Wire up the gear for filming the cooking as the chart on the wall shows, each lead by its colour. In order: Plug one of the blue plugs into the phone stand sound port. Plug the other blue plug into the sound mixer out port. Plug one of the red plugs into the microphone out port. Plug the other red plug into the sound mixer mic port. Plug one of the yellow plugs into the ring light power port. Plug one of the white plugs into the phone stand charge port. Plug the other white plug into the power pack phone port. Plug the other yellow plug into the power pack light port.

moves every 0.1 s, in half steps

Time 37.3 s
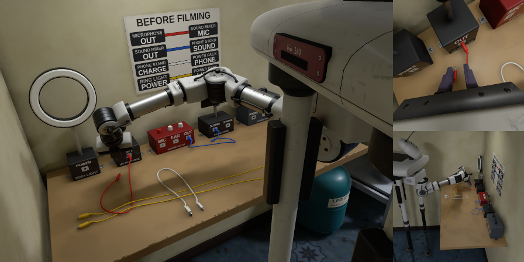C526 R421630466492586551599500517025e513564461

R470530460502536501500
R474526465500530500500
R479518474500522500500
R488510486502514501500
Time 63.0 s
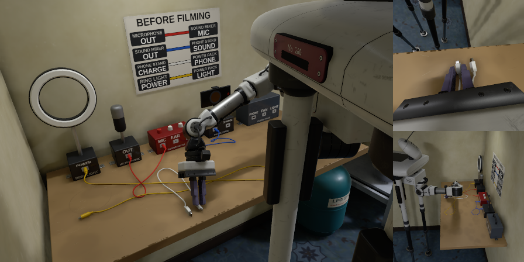C526 R492644415501582442418468452014e568566486

hold
hold
R500500500
R500500500500500500495
hold
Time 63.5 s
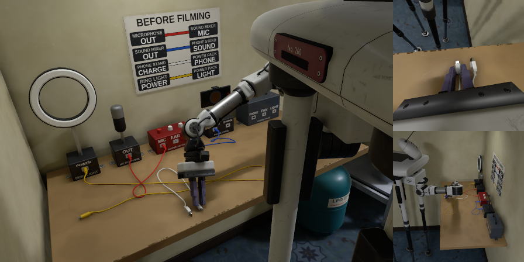C526 R492644415502582443418469452014e566565486

hold
hold
R498502499505500494500
R497504498513500480500
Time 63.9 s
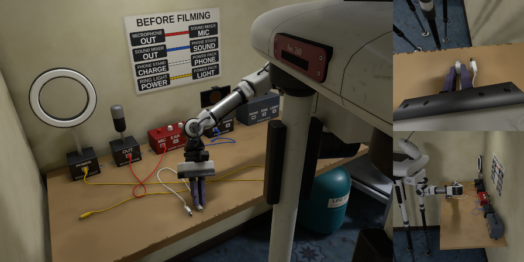C526 R492644415503582443418470452012e565564486

R495504496516500472496
R495504496516500472508
R497504498514500478500
R497506498513500483500
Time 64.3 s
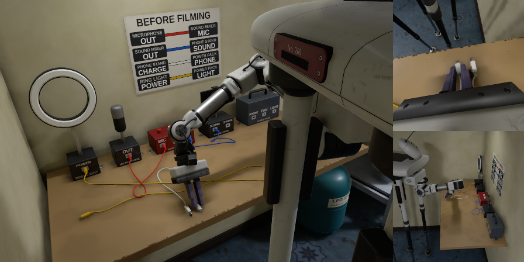C526 R491645415520586453414493450012e552558482

R498508499510500487500
hold
hold
R500506500500500500490
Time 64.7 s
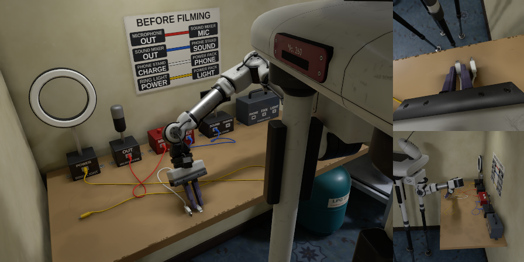C526 R491645415525587457414500450012e547557480

hold
hold
hold
hold
hold
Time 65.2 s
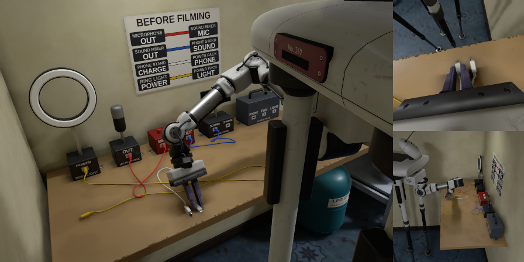C526 R491645415526587457414500449011e547557480

R500484500
R500458503
R506428512500490500500e523472500
R515414529498476499500e530494507
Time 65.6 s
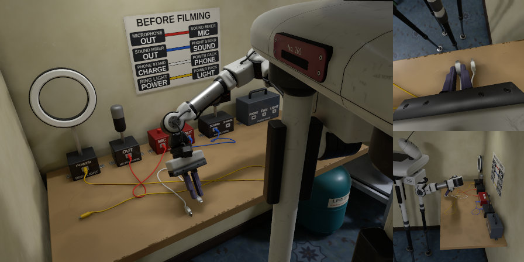C526 R491637416526587458415500447011e550553480

R528438559498452499500e526512512
R541474584498432499500
R546494598498422499500
R548500602500418500500
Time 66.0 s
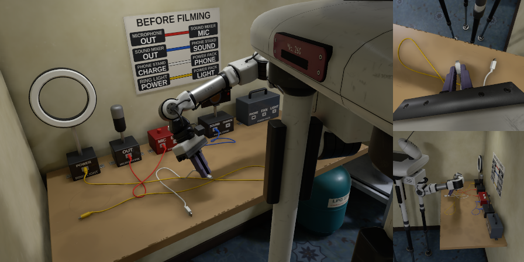C526 R501628434544586475451500413011e555555482

R548502602500418500500
R546502601500418500500e527476498
R546502601500420500500
R546502601503418500500
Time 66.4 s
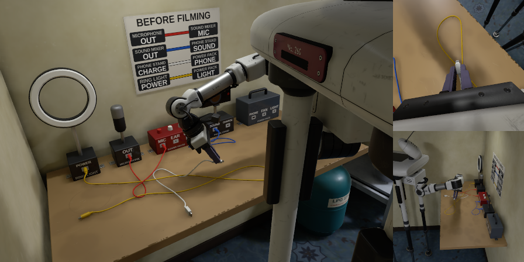C526 R510628452550587500501499400011e561552482

R546502601502418501500
R546502601500418500500
R546502601500420500500e592498502
R546502601500420500500e606498496
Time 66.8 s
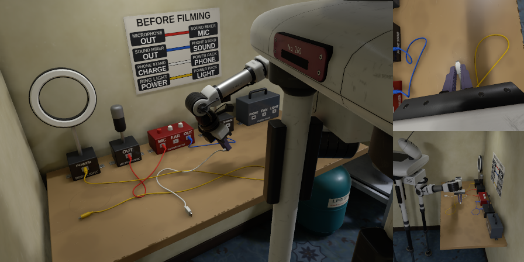C526 R521629476539587531563500422011e577550482

R546502601500420500500
R545502600500420500500e630510478
R543500598500420500500e640528471
R543502598502420501500e644526456
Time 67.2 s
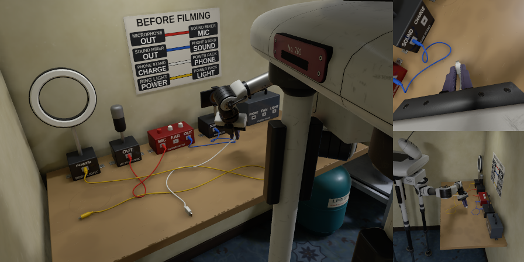C526 R530629494519587546593499463011e604552478

R545500600502420501500
R543500598500418500500
R540502599499420502500
R535506599499426502500
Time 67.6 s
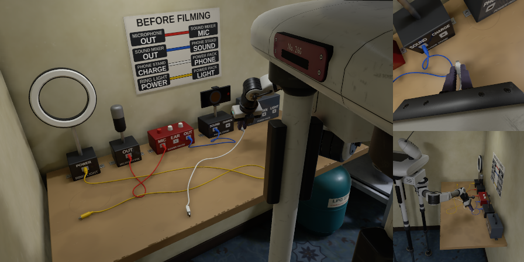C526 R539629515490587549598499521011e629556465

R512516597500446503500
R486524590502468501500
R474526571500486500500
R475520546
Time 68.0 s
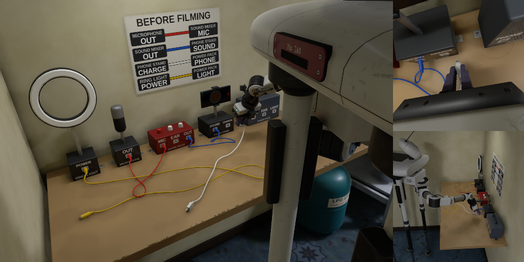C526 R539634535477587544588500547011e630562466

R486512522
hold
hold
hold
hold
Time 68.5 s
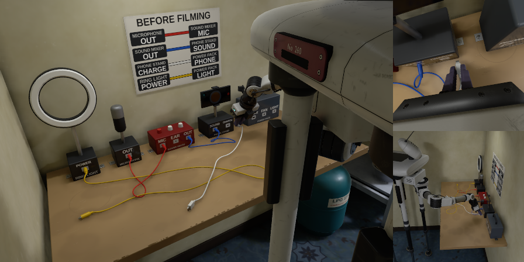C526 R538635537477587544588500547011e628563468

R480502493502500501500
R464506488
R461506488502500501500
R469504491
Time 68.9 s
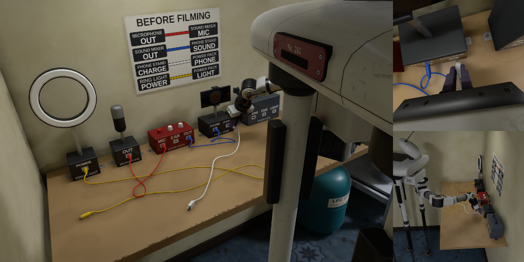C526 R531636535476586545588500547011e625564470

R482502501
R487502510
R489502517
R492502517
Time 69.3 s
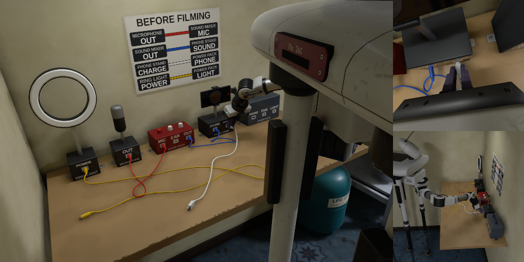C526 R529636536477587544588500547011e622564472

R491502516
hold
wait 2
R493500510
R491500516
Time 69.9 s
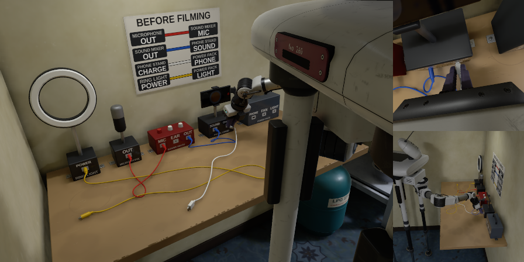C526 R529636537477587544588500547011e621564473

R486500522
hold
hold
R495500506
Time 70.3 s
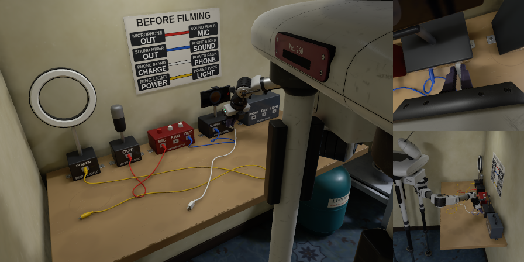C526 R529636537478588543588500547011e620564474

R498500499
R500500497
R498500496
hold
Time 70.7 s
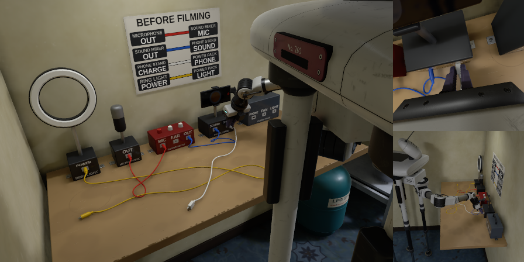C526 R529636537476586545588500547011e621564473

hold
R498500496500500500515
hold
hold
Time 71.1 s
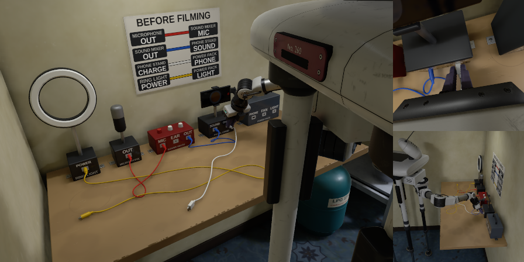C526 R529636537477586546589499546011e621564473

hold
hold
hold
hold
hold
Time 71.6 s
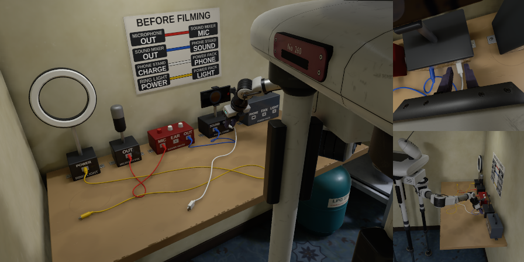C526 R529636537476586545588500547026e621564473

R504490495
R508474486
R513452470500506500500
R513436450500518500500
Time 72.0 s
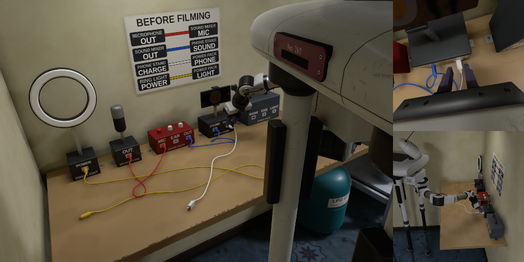C526 R530630533477586546589500545026e624560470

R505444438500538500500
R489472432500560500500e457462513
R479494431500574500492e427474533
R475502433501578498500e414508547
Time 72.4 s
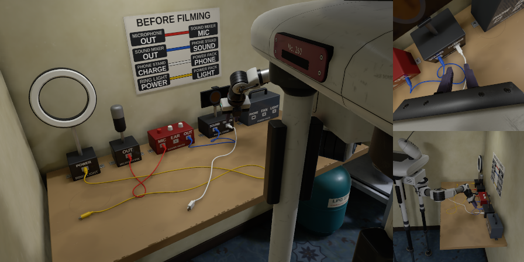C526 R529623520496586551600500508026e617552472

R475500433500580497500e406522551
R475502431498580499500e399518544
R473502429498578499500e394492530
R472502431498578499500e400490522
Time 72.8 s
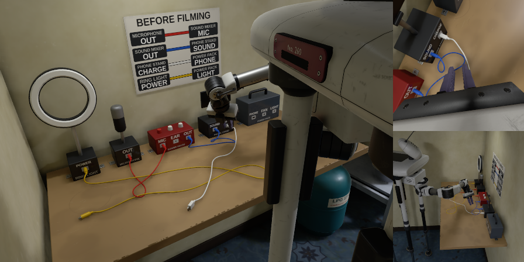C526 R523623505524586545588500452018e597554481

R474500432500578500500
R475504431499578502500e422504511
R475502431498578503500e431502505
R472500431498578503500e440490500
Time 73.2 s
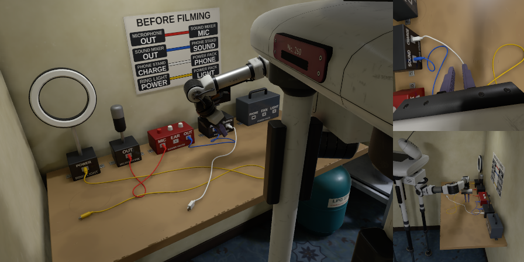C526 R517624491543587524548500412018e579554483

R472502431499578502500e446480494
R474502432500578500500e456488494
R474500432500578500500
R475500431500578497500
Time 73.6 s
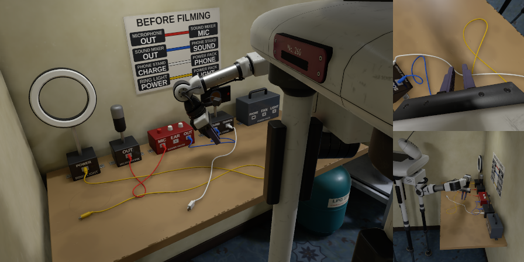C526 R511624476549587496492500400018e570552483

R475500431498578496500
R472502431498578496500
R474502432500580497500e512516507
R474502432498580499500
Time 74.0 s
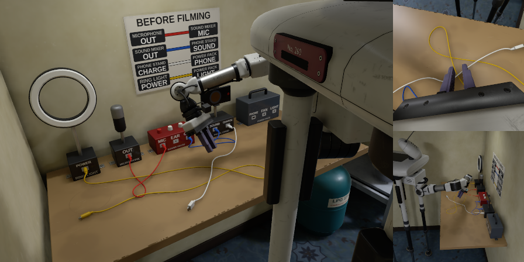C526 R505624461541586469439501421018e569554483

R474502432500578500500
R474502432500578500500
R472500431500578500500
R473500434500578500500e545492497
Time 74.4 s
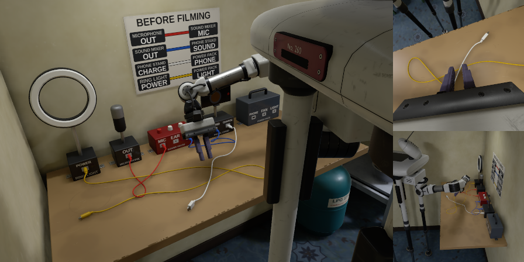C526 R499624447517586452405501467018e576552483

R471504433500578500500e545496497
R472510428502578501500e540502498
R470522424502572501500e524508501
R468538423502562501500e498508503
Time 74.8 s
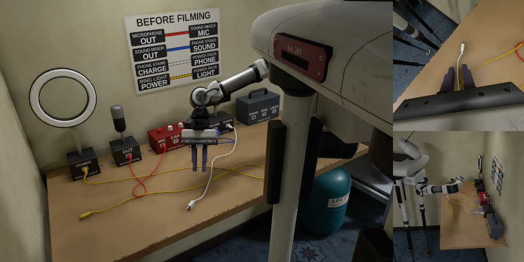C526 R493627432489586451403501523018e583552483

R472542431500548500500
R479536449499532502500e471488498
R489522469500516503500e482500501
R495510486502506501500e495504504
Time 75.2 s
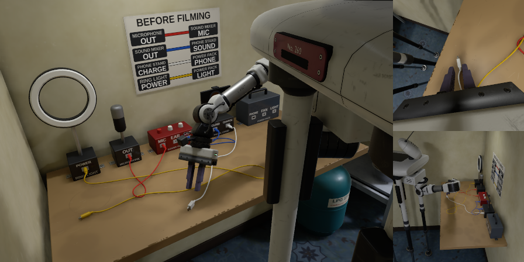C526 R488633421477586454411501546018e577551483

Re499504502
hold
hold
R501504498504500505500
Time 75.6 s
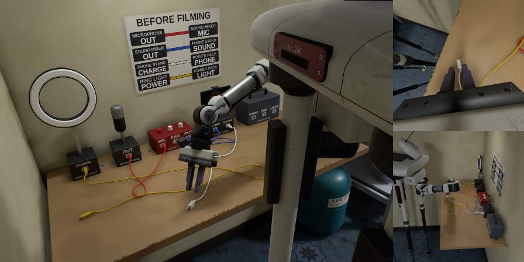C526 R487634420476586455412500547018e577552483

R501508496506500512500
R500514493510500520500e514494498
R502518491513500525500e517502501
R503520490514500528500e519510502
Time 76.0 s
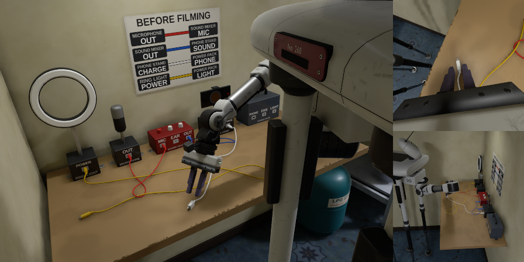C526 R488637419465585461413486547018e580551483

R503518487514500528500e521522506
R501516488513500525500e522546511
R500514490511500521500e527568518
R499518494507500513500e516570515
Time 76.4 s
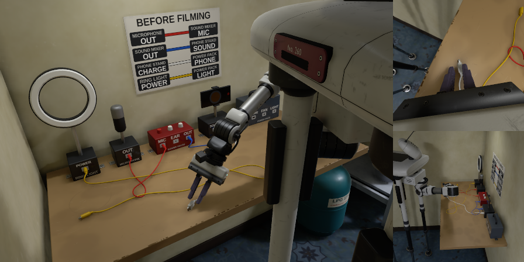C526 R488640416450581469417466544018e584560485

R498520499504500505500e513556513
R495512504e504540505
R492506504500500500500e502528504
R487506507
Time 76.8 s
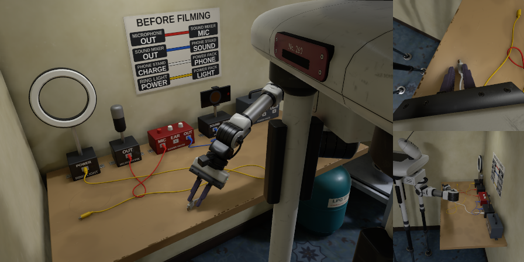C526 R487642416448580470418463544019e586569486

R488508506
R491510506499500494500
R492510504496500492500
hold
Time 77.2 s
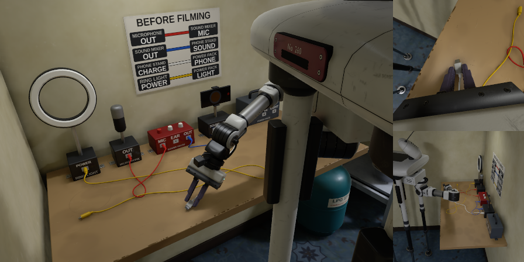C526 R485643417449580470418464544018e584569486

hold
hold
R499500502501500498495
hold
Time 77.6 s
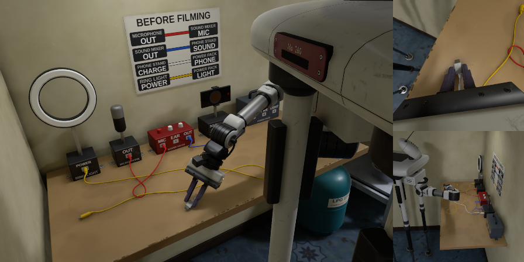C526 R485644418450581469417466544018e583569486

R500500500500500500497
R501500498499500502497
R500500500498500499500
R498502503494500485500
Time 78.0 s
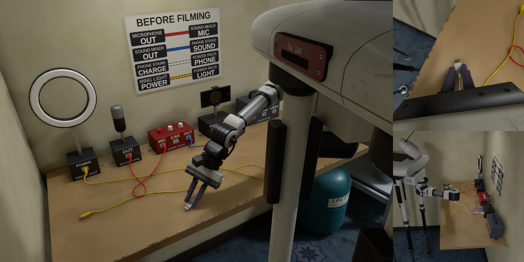C526 R485644418451581469417466544016e583569486

R495504504488500473508
R493504502484500468500
R494504501483500467500e457500500
R497506500486500472500
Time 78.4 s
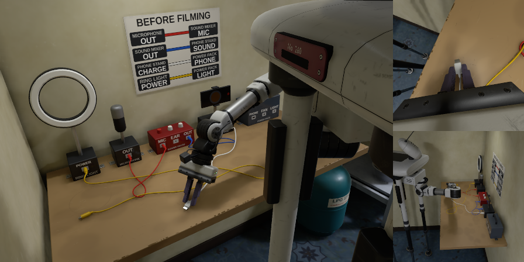C526 R484644418466585461413487547016e575566486

R498508499490498480500
R500508500
hold
hold
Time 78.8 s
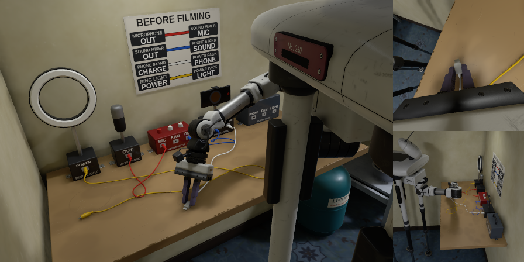C526 R483645418476586455411500546016e572568487

R500506500500500500490
hold
hold
hold
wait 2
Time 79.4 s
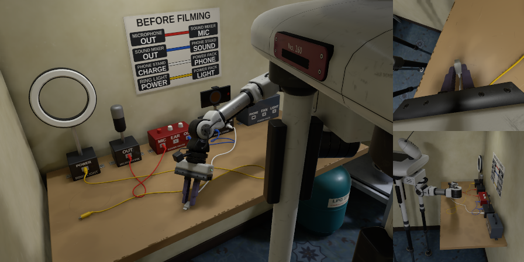C526 R483645418476586455411500546015e572568487

R501486498
R502462501
R507430508500492500500
R517416521500480500500
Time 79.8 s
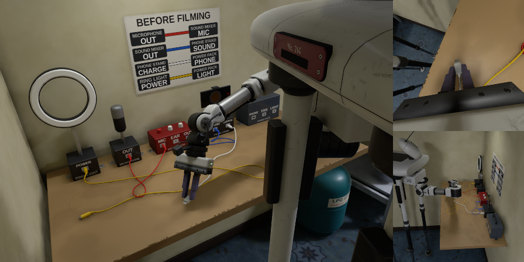C526 R484637419477586455411500545015e574564486

R534436544500456500500
R552470567500434500500
R559490580498424499500e521544506
R561498582498422499500e509536504
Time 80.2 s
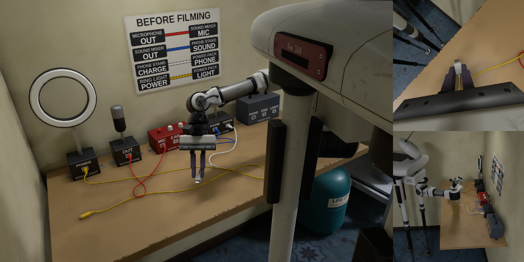C526 R492628429493586450401500512015e581569487

R562502580498422499500e500524503
R563502583500422500500
R563502583500420500500
R563504583501420498500e494476498
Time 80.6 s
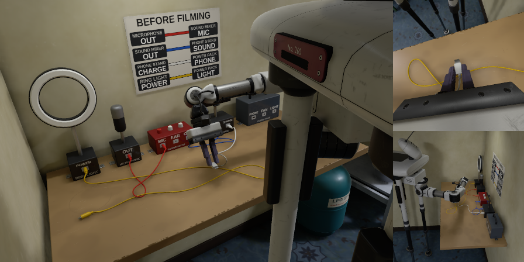C526 R507628448525586455413499451015e581572487

R563504583501422498500e496438492
R561502585503422500500e501414486
R561502585502422501500e507428485
R561502585500422500500e518460489
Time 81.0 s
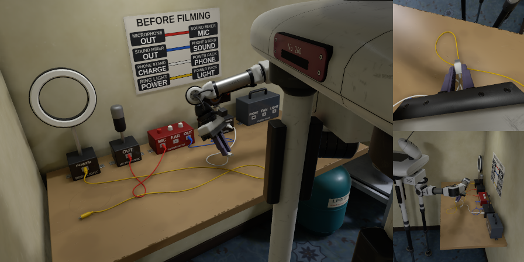C526 R521628465545586476454500411015e582558485

R561502585500422500500
R560502583500422500500
R560502583500422500500
R560502583502422501500
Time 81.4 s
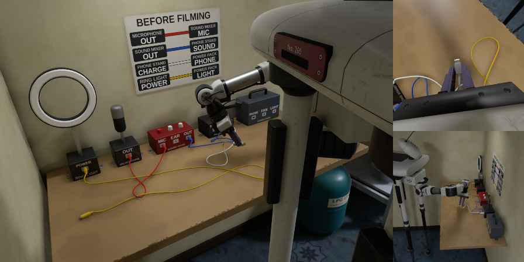C526 R534629483551586504509499400015e591555483

R560500583502422501500
R560500583502422501500
R558502582500422500500e599494462
R558502582500424500500e605502454
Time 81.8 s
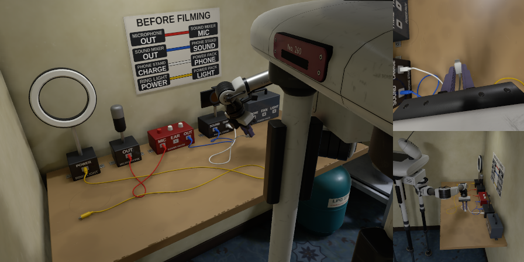C526 R547629500540586531562500421015e609553476

R558502582500424500500
R558500582500422500500
R558500579500422500500
R557500581500422503500
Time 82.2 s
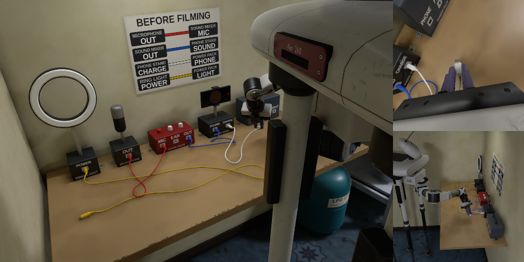C526 R558629515521586546592499460015e631553462

R558502582500422503500
R558502582500422503500
R552502580499426502500
R545504580499432502500e523524480
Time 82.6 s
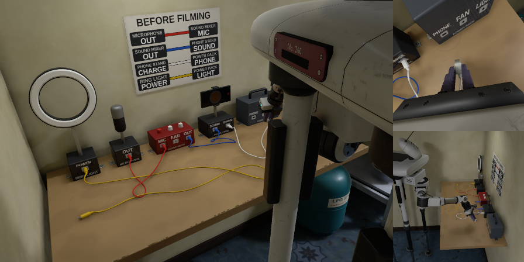C526 R572629534489587549598500522015e645558449

R521512581502448501500e496528515
R493522585502468501500
R478526569503486500500
R476522547
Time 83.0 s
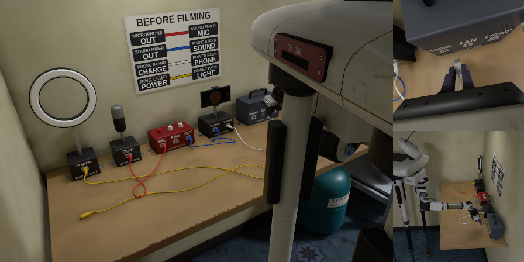C526 R573634550476586544588500547015e642565455

R486510525
R494504508500500500500
hold
hold
